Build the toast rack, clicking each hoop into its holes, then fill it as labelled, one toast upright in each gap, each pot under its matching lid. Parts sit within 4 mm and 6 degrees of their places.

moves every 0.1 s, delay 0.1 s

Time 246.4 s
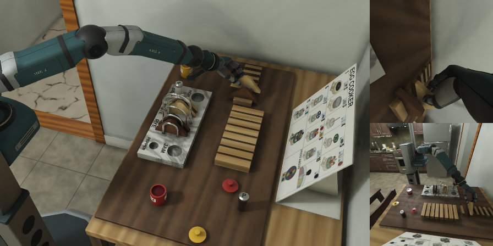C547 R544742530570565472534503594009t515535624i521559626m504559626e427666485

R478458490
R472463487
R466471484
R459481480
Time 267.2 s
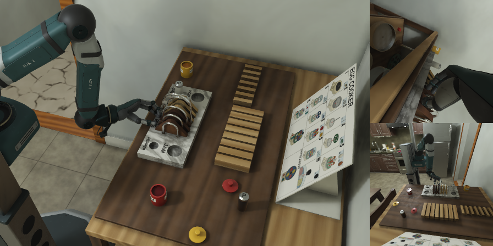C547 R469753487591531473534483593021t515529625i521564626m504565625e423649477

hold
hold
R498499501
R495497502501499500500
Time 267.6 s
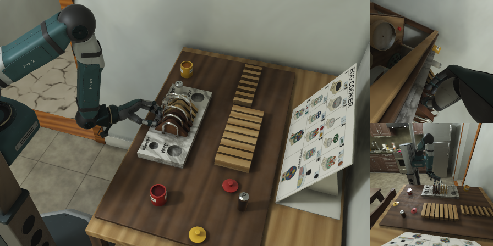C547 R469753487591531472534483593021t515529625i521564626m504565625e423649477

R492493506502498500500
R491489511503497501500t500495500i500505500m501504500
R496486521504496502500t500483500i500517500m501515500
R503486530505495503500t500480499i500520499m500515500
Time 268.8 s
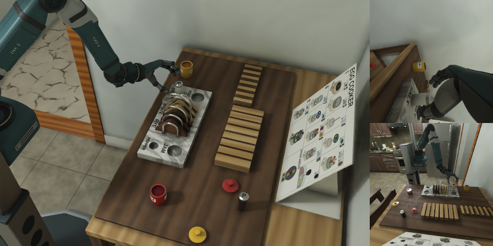C547 R483744529564576495543469585062t515508624i521585625m504585626e406632484

R525498551510514534500
R525498550508516532500
R522499545506515528500
R518499538504514523500
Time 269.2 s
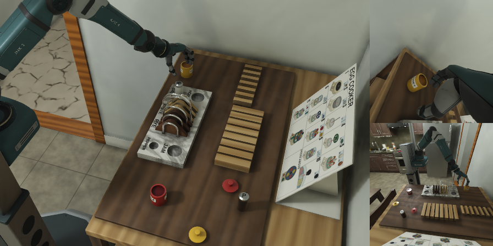C547 R493744552516599499573489567062t515508624i521585625m504585626e409640491

R512499526502511515500
R507500516501507509500
R503500508501503504500
hold
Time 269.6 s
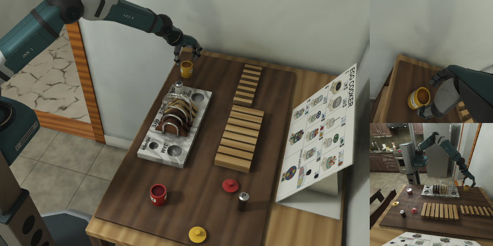C547 R496744559500600500581500558062t515508624i521585625m504585626e412647495

hold
hold
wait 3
R500504500
R500509500t500506500i500494500m500495500
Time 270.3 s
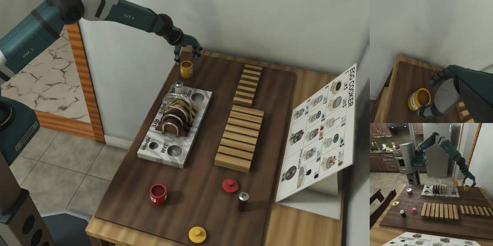C547 R496744560500600500581500558062t515508624i521585625m504585626e413648495

R501515500
R501517500t500506500m500495500
R500515499t500504500i500495500m500495500
R500510500t500504500i500495500m500495500
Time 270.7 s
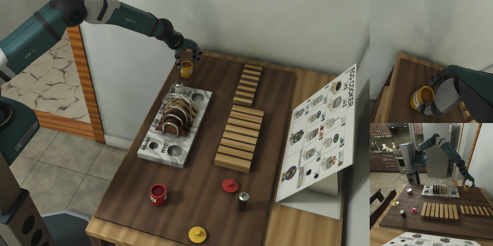C547 R496750560500600500581500558051t515514624i521579625m504580626e414651496

R500506500t500504500i500495500m500495500
R500502500t500504500i500495500m500494500
Rt500499500i500501500m500494500
Rt500501500i500499500m500499500
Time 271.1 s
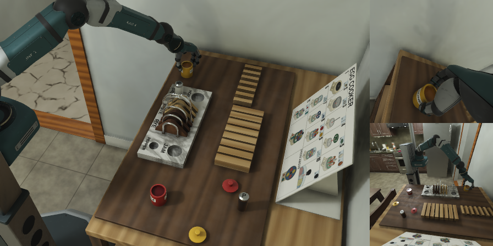C547 R496752560500600500581500558044t515516625i521575625m504574626e414652496

Rt500506499i500497499m500499499
R500498499t501510499i500495500m500499499
R500494498500501500500m500498499
R502488492500502500500i500495499m500496499
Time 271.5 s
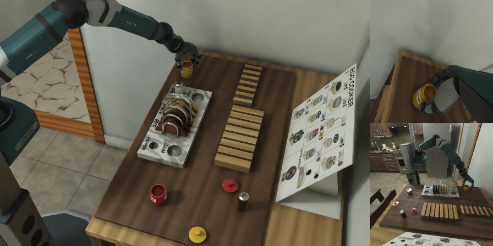C547 R496751559500600500581500558043t515517624i521575626m504575626e414652496

R504483483500503500500t500508499i500494499
R508481471500505500500
R511481462500506500500
R512485454500507500500
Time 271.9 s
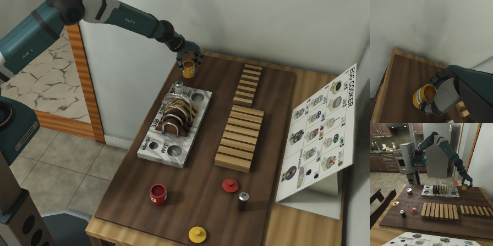C547 R499745551500600500584500554042t515517624i522574625m504574625e414647492

R513490450500508500500
R514496449500508500500
R513500452500508500500
R511503460499506500500
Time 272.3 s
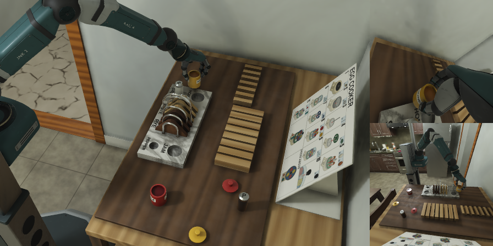C547 R504742530500600501590499544042t515517624i522574625m504574625e414640483

R508504470499504500500
R505504482500503500500
R503503492
hold
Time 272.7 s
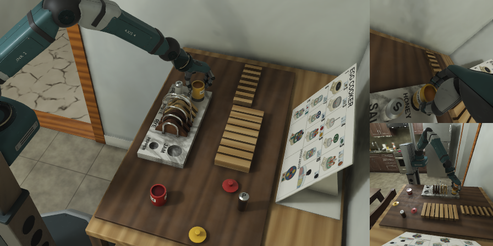C547 R507744520500600500593500538042t515517624i522574625m504574625e416639478

R500500499
hold
hold
hold
hold
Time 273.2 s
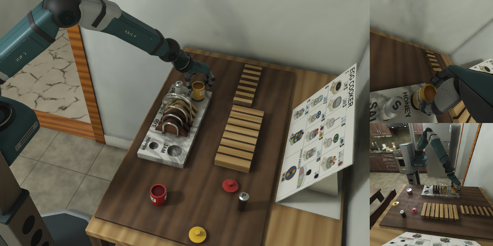C547 R507744519500600500593500538042t515517624i522574625m504574625e416639478

hold
R500501500
R500502500
R499505500
R499507500
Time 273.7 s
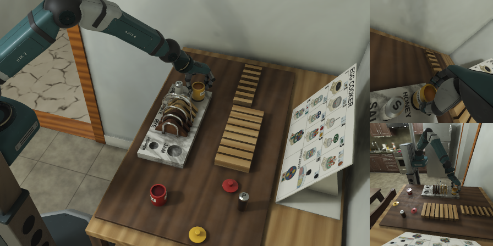C547 R507745519500600500593500538042t515517624i522574625m504574625e416639478

R499509500
R500509500
R500507500
R500505500
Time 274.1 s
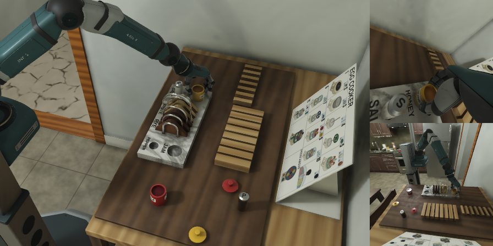C547 R507749519500600500593500538042t515517624i522574625m504574625e418641479

hold
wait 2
Rt500504500i500497500m500498500
R500499500t499500500i500499500m500499500
Rt500498500i500502500m500502500
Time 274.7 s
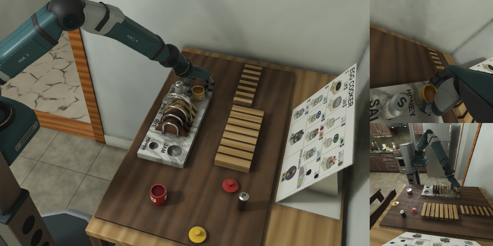C547 R507750519500600500593500538043t515517625i522575626m504574626e418642479

Rt500496500i500504500m500504500
R500499500t500491500i500511500m500512500
R500497500m500510500
R500493500t500495500i500506500
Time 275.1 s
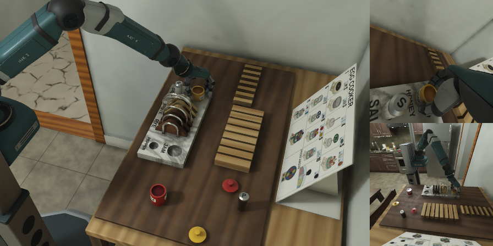C547 R507749519500600500593500538057t515510625i522582626m504582626e418642479

R500488498t500506500i499496500m500494500
R502483493499501500500t500506500i499490500m500495500
R504480485500502500500i500496500m500494500
R507479473500504500500t500504500i500495500m500495500
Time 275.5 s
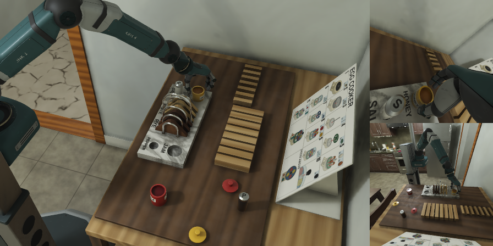C547 R507744518500600500593500537052t515513625i521579626m504580626e416638476

R510480462500506500500t500504500
R512482454500508500500
R514483449500509500500i500498499m500498499
R515484447499509500500t500505499i500496499m500497499
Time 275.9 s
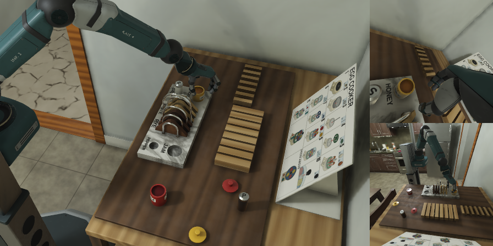C547 R512735501501600500596499528045t515516625i521576626m504576626e415633468

R515487446499508501500t500502500i500500499m500500499
R515491446499509500500i500501500m500501500
R515495445499509500500t500499500
R515497444499509500500
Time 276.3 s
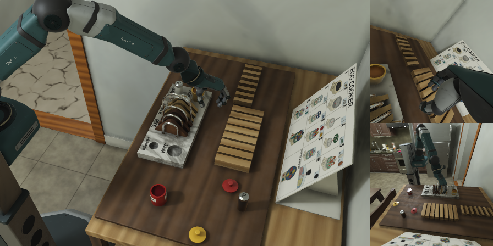C547 R518731479500600499599500515042t515519625i521575625m504575625e416632459

R515499444499509500500
R515500444499509500500
R515500444500509500500
R515502444500509500500
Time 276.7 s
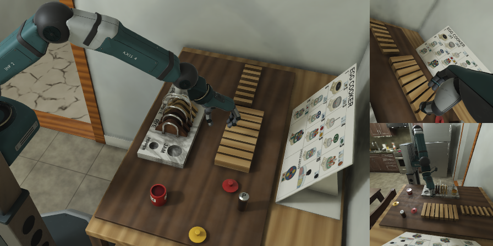C547 R524730459500600499600500504042t515518624i521575625m504576625e418634453

R515504444500508500500
R515507445500508499500
R514511445500508499500
R513514445500508500500
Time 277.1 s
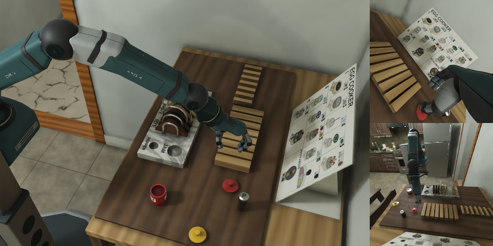C547 R531732433500600499599500489042t515518624i521575625m504576625e423643441

R514514447500508500500
R513513452500508499500
R510511459500507499500
R506508471500505499500
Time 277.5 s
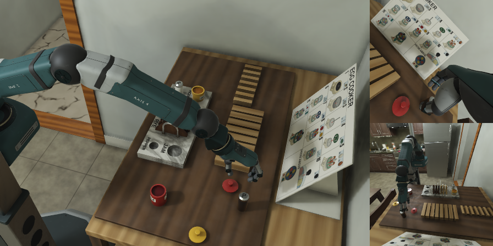C547 R537738412500600500598500478043t515518624i521575625m504576625e428655433

R504505482
R502502491500501500500
hold
hold
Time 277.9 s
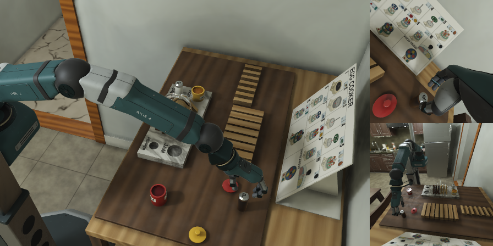C547 R538740405500600500597500474043t515518624i521575625m504576625e429658431

hold
R500500500
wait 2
R500503500
R500506500
R500510500
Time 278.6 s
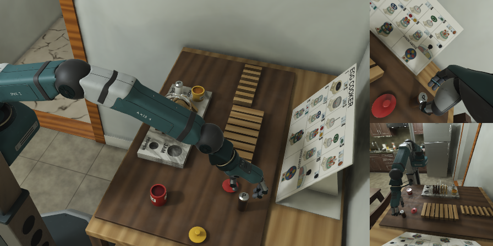C547 R538741405500600500597500475043t515518624i521575625m504576625e429659431

R499514499t500505500i500496500m500495500
R499515499
R500513500t500505500
R500510500t500504500i500496500m500495500
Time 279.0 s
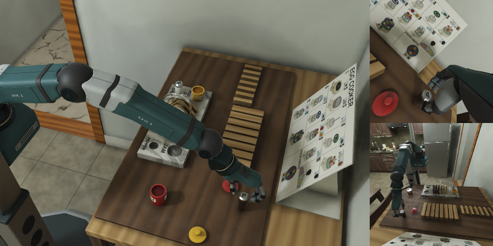C547 R538746405500600500597500474035t515522624i521572625m504572625e430662430

R500507500t500504500m500495500
R500503500i500496500
Rt500504500i500496500m500495500
Rt500504500m500495500
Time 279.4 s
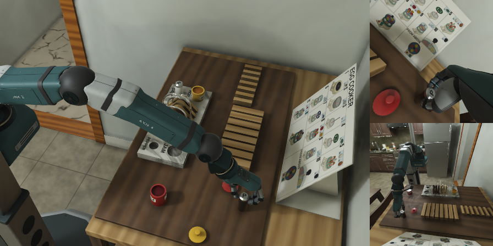C547 R538749405500600500597500474027t515525624i521568625m504567625e430663430

Rt500499500i500496500m500501500
Rt500503499i500499500m500500499
R499498500t500507498i500498499m500498499
R498495502i500499499
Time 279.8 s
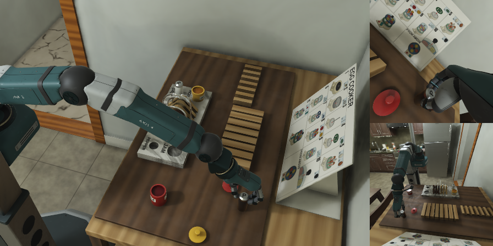C547 R538749405500600500597500474026t515525624i521566625m504566625e430663430

R492491506t500505499
R485488512500498500500i500498500
R475485520499497500500
R468484526499496500500
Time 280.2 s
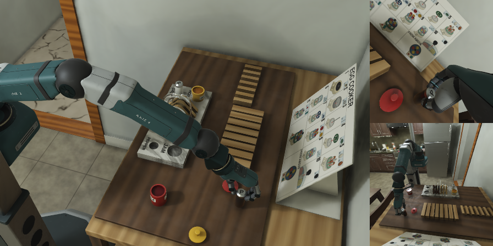C547 R534745409500600499597500476025t515527624i521567625m504566625e426652433

R462485531499496500500t500505499i500497499
R459488533499495501500t500506499m500497499
R459492534499495501500
R459495535500495501500
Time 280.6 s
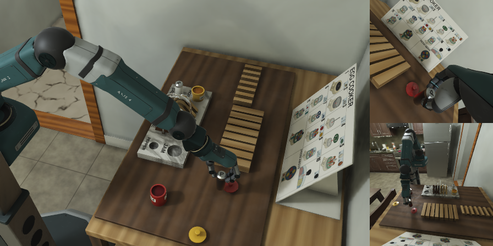C547 R518739421501600498598499483024t515527624i521566625m504566625e416634439

R458497536500495501500
R457499536500494501500
R457500535500494501500
R458500535500494501500
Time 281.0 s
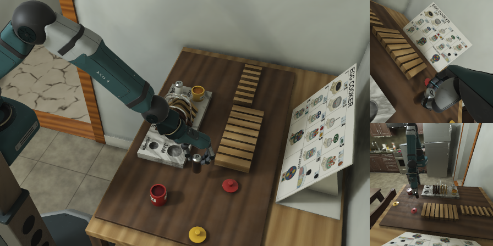C547 R499739436501600497600499491024t515527624i521566625m504566625e407623445

R458500535501495501500
R458501536501495501500
R460502535501494501500
R463503532501495501500
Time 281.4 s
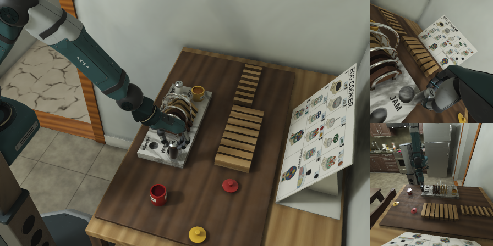C547 R482739450501600498600499499024t515527624i521566625m504566625e397616450

R470503526501496501500
R478504520501497501500
R488504513
R495503506501499500500
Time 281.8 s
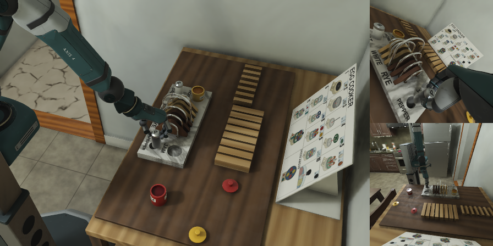C547 R470740459500600499600500504024t515527624i521566625m504566625e394614453

hold
R500501501
hold
hold
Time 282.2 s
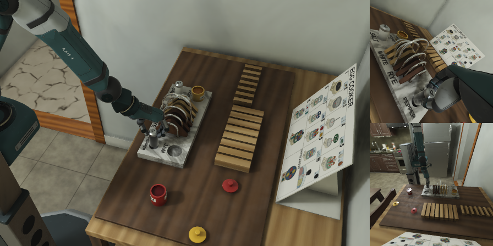C547 R469741461500600500600500505024t515527624i521566625m504566625e394614453

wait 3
R499500499500500500500
R498501499500500499500
R498503499
R498506499
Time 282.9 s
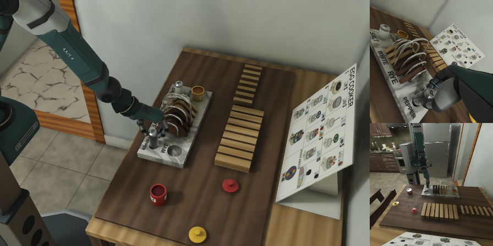C547 R469741461501600500600499505024t515527624i521566625m504566625e394614453

R499509499
R500510500
R500508500
R500506500
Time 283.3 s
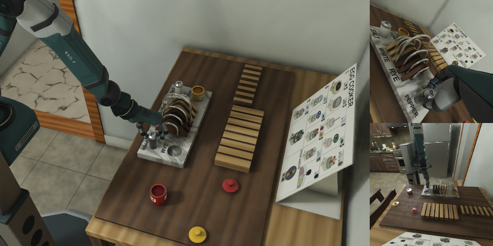C547 R469745460501600500600499505024t515527624i521566625m504566625e397615453

hold
hold
hold
Rt500504499
R500499500t500501500i500499500m500499500
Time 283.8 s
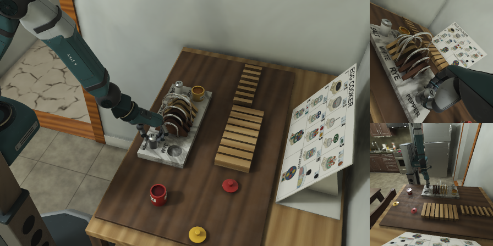C547 R469746460501600500600499505024t515527624i521566625m504566625e398616453

Rt500499500i500501500m500501500
Rt500497500i500504500m500503500
R500499500t500495500i500506500m500506500
R500497500t500492500i500508500m500509500
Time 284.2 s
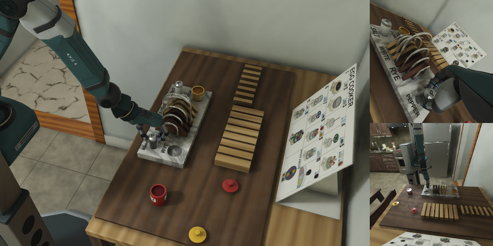C547 R469746460501600500600499505031t515524624i521570625m504569625e398616453

R500493500t500494500i500505500
R500488499500501500500t500495500i500504500m500505500
R500486493500502500500t500489500i500511500m500511500
R502486485500504500500
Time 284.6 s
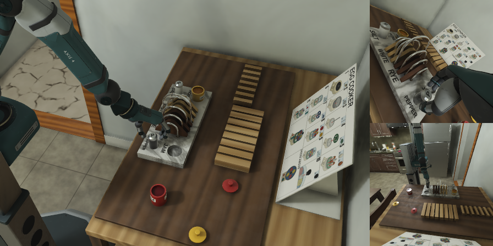C547 R469742460501600500600499504044t515518624i521576625m504576626e395615453

R504491472500506500500
R506497460499509500500
R506503450499511501500
R507505445500512501500
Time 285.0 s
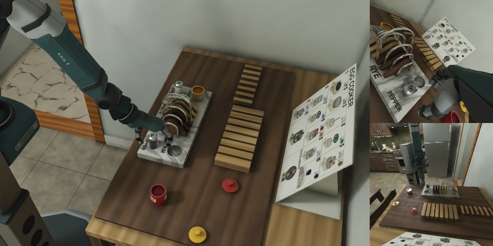C547 R470740447501600500600499494062t515509624i522585625m504585626e393613449

R508506442500513500500
R507507442500513500500
R506506447500511500500
R505505454500509500500
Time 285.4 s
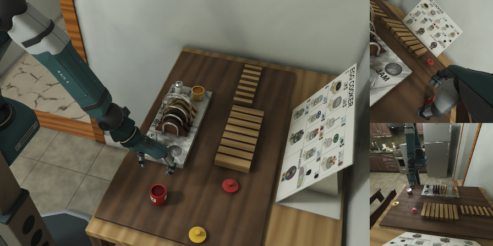C547 R474743422500600500596500474062t515508624i522585625m504585626e397617439

R503504467500507500500
R502502479500504500500
R500501489
hold
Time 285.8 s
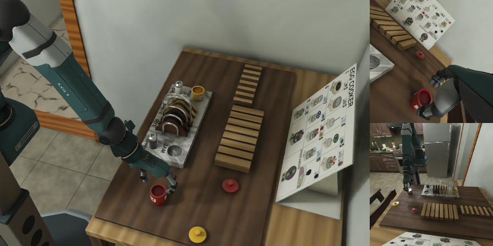C547 R475744412500600500594500467062t515508624i522585625m504585626e399619435

hold
hold
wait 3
R501504500
R501509500500500499500t500506500i500494500m500495500
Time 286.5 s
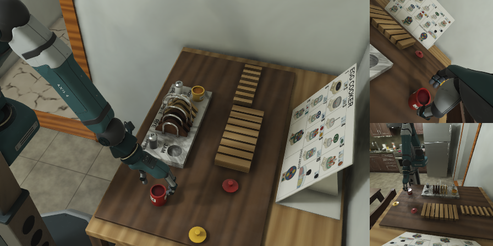C547 R475744412500600500594500467062t515508624i522585625m504585626e399619435

R501515500
R500517499i500494500m500495500
R500515499t500504500i500495500m500495500
R500511500t500504500i500495500m500494500
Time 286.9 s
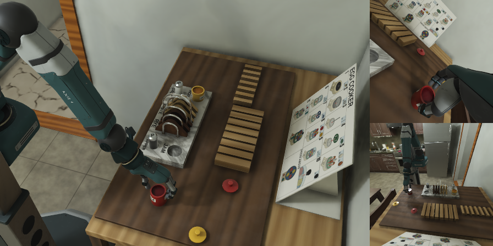C547 R475751412500600500594500467050t515514624i521578625m504580626e404623433

Rt500504500i500495500m500494500
Rt500504500i500496500m500494500
R500500500t500499500i500501500m500497500
Rt500503500i500499500m500499499
Rt500508499i499496500m500498499
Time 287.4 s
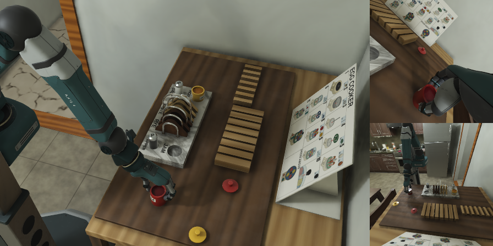C547 R476752412500600500594499467045t515515625i522575625m504574626e405624433

R500498500t501509499
R500495501t501509499i500495499m500496499
R501489505500498500500i500494499
R503483511499497500500t500508499m501495499
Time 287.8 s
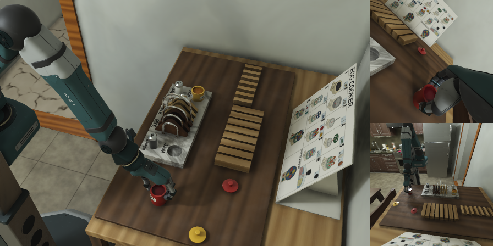C547 R476750412500600500595500468042t515517624i521574625m504574625e403622433

R505479520499495500500
R507480529500493500500
R510486538500491500500
R512492545500490500500
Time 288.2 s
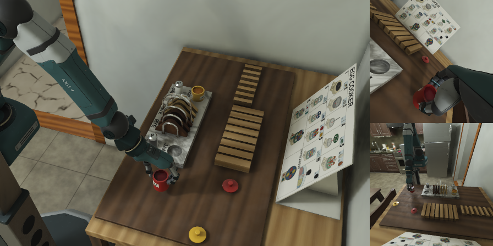C547 R478742424500600499597499477042t515517624i521574625m504574625e400618439

R514496549501490500500
R514499550501490500500
R512501548501490500500
R511502544500491500500
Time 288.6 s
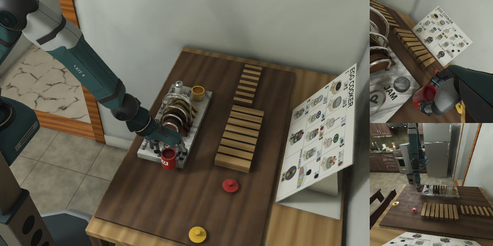C547 R484742443500600499600500492042t515517624i521574625m504574625e402619447

R509503535501493499500
R507504526501495499500
R503504515
R501503507500499500500
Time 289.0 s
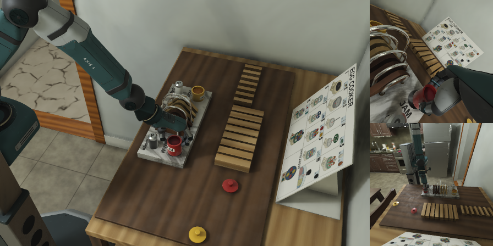C547 R487744454501600500600499500042t515517624i521574625m504574625e404621451

R500501503
hold
R500499500500500500500
R500499500
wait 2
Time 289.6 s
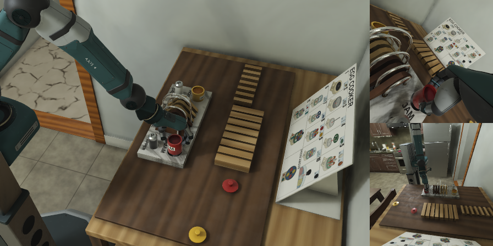C547 R487744455501600500600499500042t515517624i521574625m504574625e405621451

hold
R500501500
R499502500
R499505500
R499507500
